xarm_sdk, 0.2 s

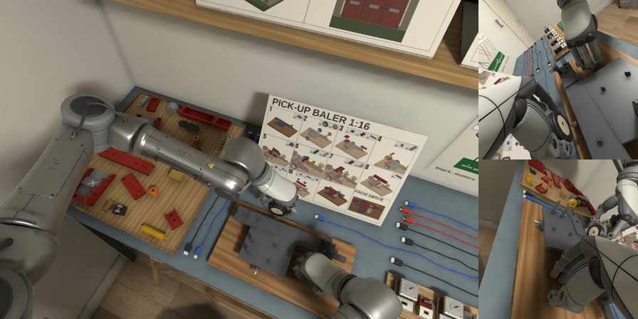R 487 -80 43, 0 0 -100, 29 96 0, 20, tips 16 32 134, 25 69 135, 6 69 135, -11 69 131. L 590 86 85, 2 1 -100, -32 95 0, 32, tips 13 -17 134, 17 -81 136, 7 -49 68, -11 -46 61. Base. Camera 274 -42 852, 42 35 -84, 61 -79 -2
right.set_servo_cartesian([487.2, -80.3, 43.3, -180.0, 0.1, 163.4])
right.set_gripper_position(164)
right.move_thumb(15.6, 32.4, 134.1)
right.move_index(25.0, 68.5, 135.2)
right.move_middle(6.4, 68.6, 134.9)
right.move_ring(-11.2, 69.2, 131.3)
left.set_servo_cartesian([589.5, 86.5, 84.9, 179.9, 1.5, -161.1])
left.set_gripper_position(262)
left.move_thumb(13.0, -16.6, 133.9)
left.move_index(17.1, -81.0, 135.6)
left.move_middle(6.9, -48.6, 68.0)
left.move_ring(-10.6, -46.0, 60.7)
base.move(0.0, 0.0, 0.0)

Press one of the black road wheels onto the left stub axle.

right.set_servo_cartesian([487.0, -80.1, 43.5, -180.0, 0.1, 163.4])
right.set_gripper_position(162)
right.move_thumb(15.4, 32.9, 133.7)
right.move_index(25.1, 68.7, 135.3)
right.move_middle(6.3, 68.0, 134.6)
right.move_ring(-11.2, 69.8, 131.4)
left.set_servo_cartesian([595.7, 78.8, 66.1, 180.2, 1.9, -162.2])
left.set_gripper_position(140)
left.move_thumb(18.0, -60.7, 119.9)
left.move_index(22.5, -35.4, 117.5)
left.move_middle(6.9, -48.1, 68.4)
left.move_ring(-10.6, -46.1, 60.8)
